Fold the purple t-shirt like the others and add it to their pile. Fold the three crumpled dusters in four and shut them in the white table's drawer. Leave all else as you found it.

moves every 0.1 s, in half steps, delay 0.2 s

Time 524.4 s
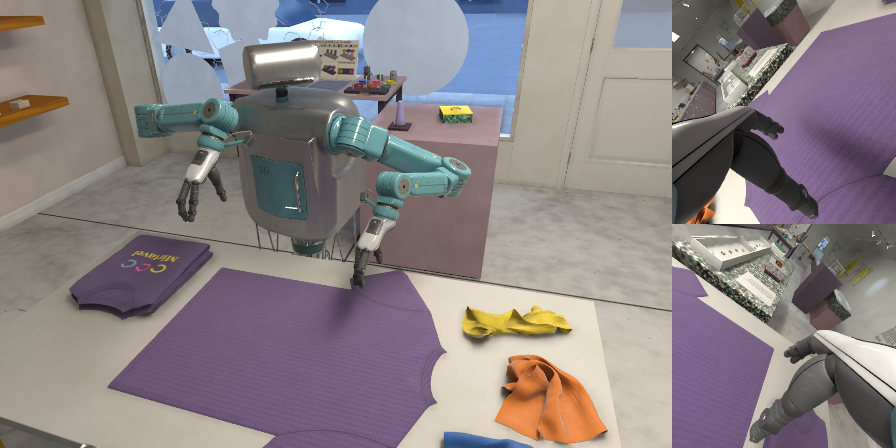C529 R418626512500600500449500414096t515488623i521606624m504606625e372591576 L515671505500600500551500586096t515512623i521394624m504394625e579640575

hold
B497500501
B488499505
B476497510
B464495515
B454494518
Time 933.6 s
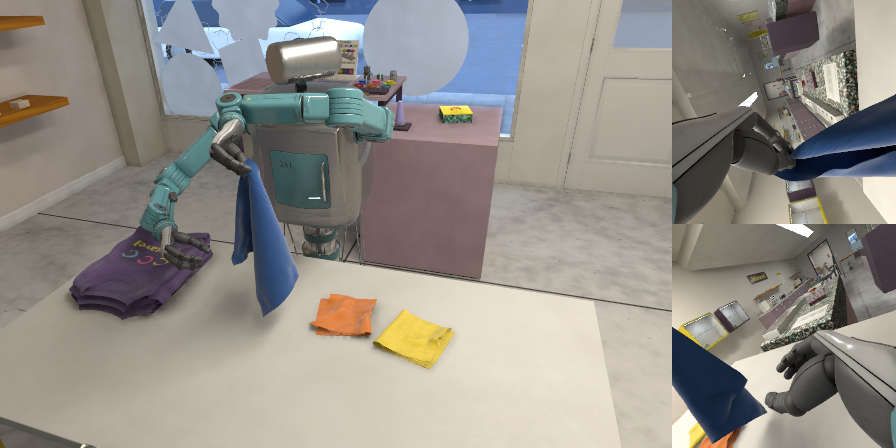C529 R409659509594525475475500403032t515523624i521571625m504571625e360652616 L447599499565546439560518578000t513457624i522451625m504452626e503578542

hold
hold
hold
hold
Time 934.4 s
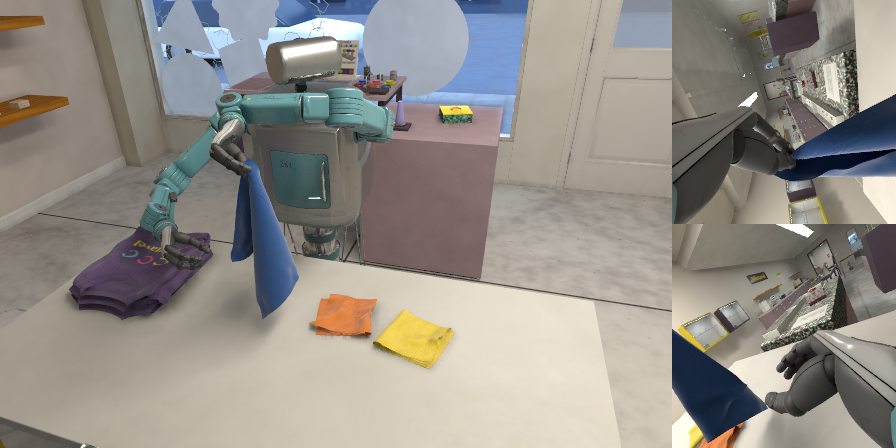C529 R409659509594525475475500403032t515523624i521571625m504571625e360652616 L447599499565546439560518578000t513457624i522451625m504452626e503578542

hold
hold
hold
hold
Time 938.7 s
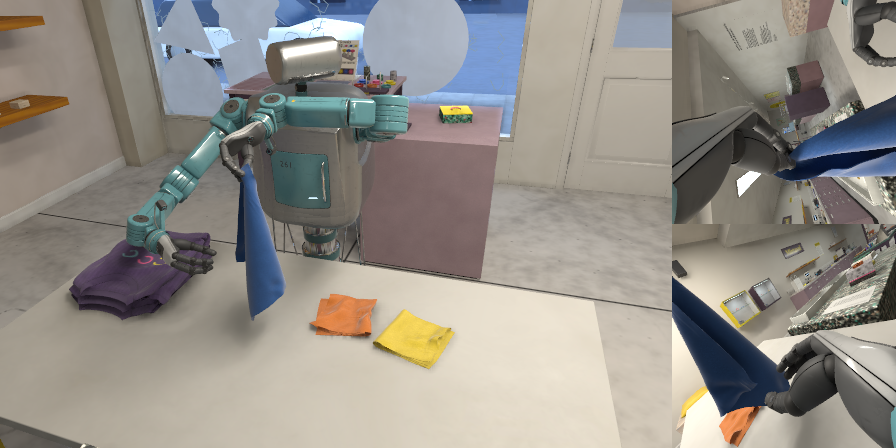C529 R416657503596526507507500400032t515523624i521571625m504571625e373647596 L446599493521546414593519532000t513458625i522452625m504452626e530581536

R508498492500490500500 L502500494500518500500
R508498490500488500500 L500500494500518500500
R508498492500490500500 L500500494500518500500
R506498496500494500500 L502500496500512500500
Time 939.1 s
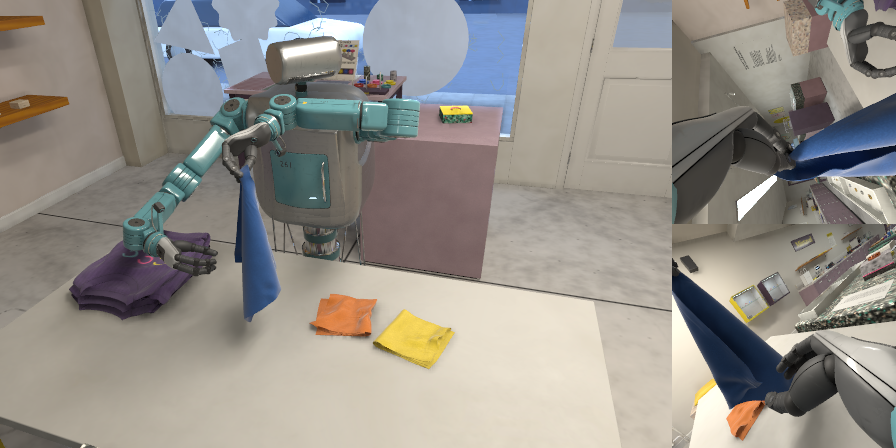C529 R418657501595525516517500401032t515523624i521571625m504571625e379641588 L445599492507546411597518517000t513458625i522452625m504452626e537584536

hold
hold
hold
hold
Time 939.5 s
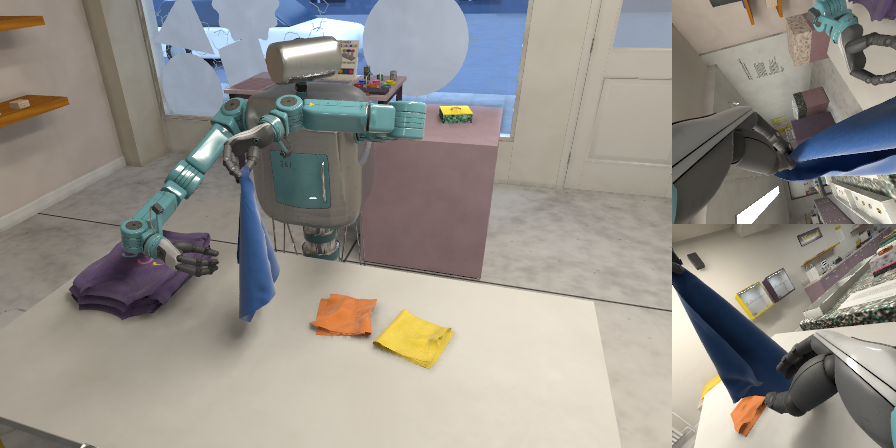C529 R419656501595525519519500402032t515523624i521571625m504571625e381639585 L445599491502546411598518512000t513458625i522452625m504452626e540585536

hold
hold
hold
hold
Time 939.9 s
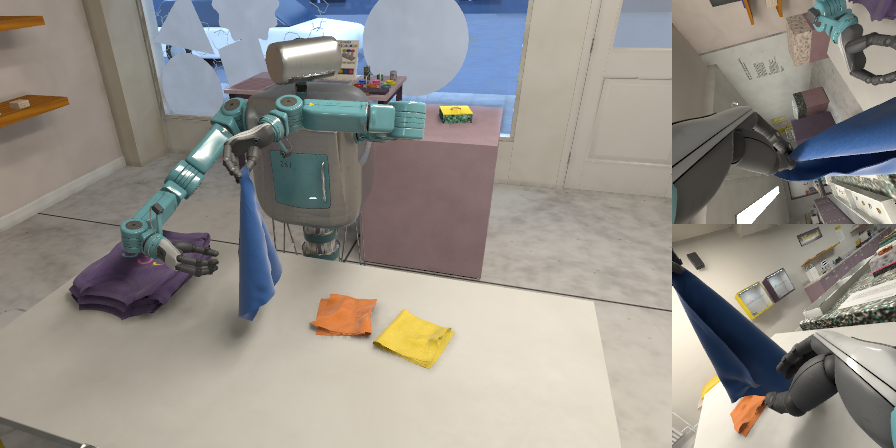C529 R419656501595525519519500402032t515523624i521571625m504571625e381639585 L445599491502546411598518512000t513458625i522452625m504452626e540585536

hold
hold
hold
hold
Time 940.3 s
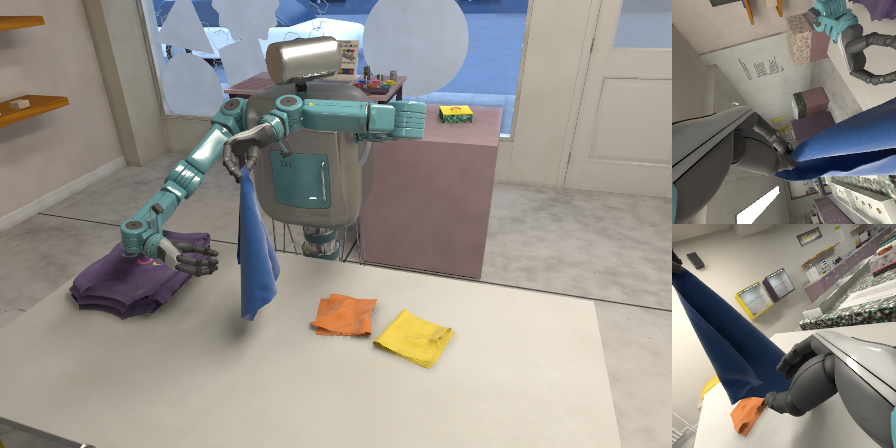C529 R419656501595525519519500402032t515523624i521571625m504571625e381639585 L445599491502546411598518512000t513458625i522452625m504452626e540585536

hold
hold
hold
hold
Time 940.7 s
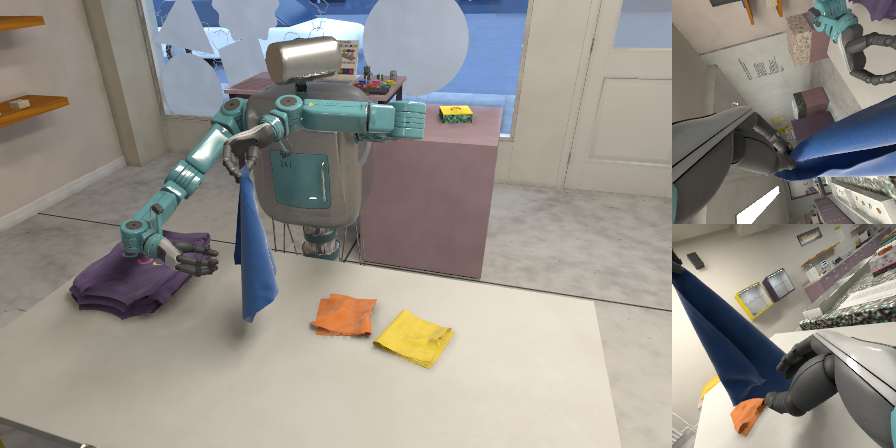C529 R419656501595525519519500402032t515523624i521571625m504571625e381639585 L445599491502546411598518512000t513458625i522452625m504452626e540585536

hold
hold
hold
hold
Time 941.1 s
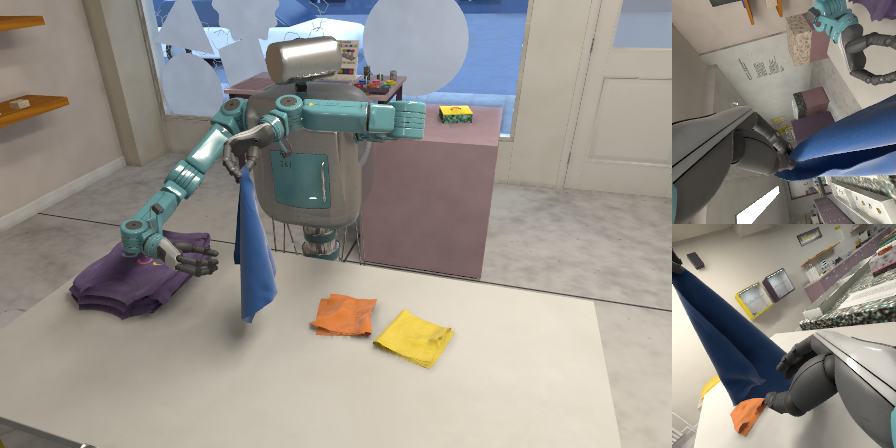C529 R419656501595525519519500402032t515523624i521571625m504571625e381639585 L445599491502546411598518512000t513458625i522452625m504452626e540585536

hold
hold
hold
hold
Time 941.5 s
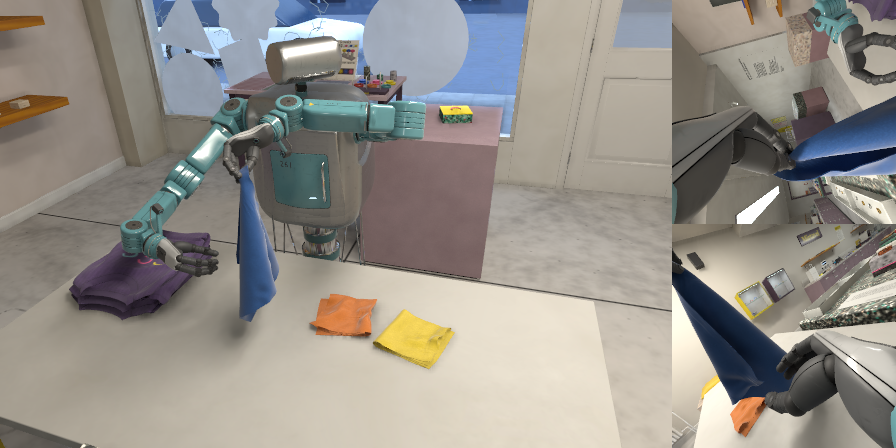C529 R419656501595525519519500402032t515523624i521571625m504571625e381639585 L445599491502546411598518512000t513458625i522452625m504452626e540585536

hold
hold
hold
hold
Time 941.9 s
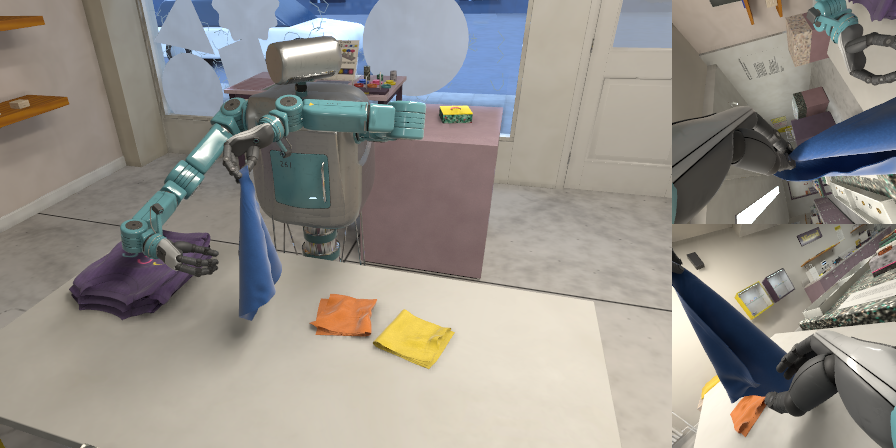C529 R419656501595525519519500402032t515523624i521571625m504571625e381639585 L445599491502546411598518512000t513458625i522452625m504452626e540585536

R512500496
R526498495
R532498495
R530498497
R530500497
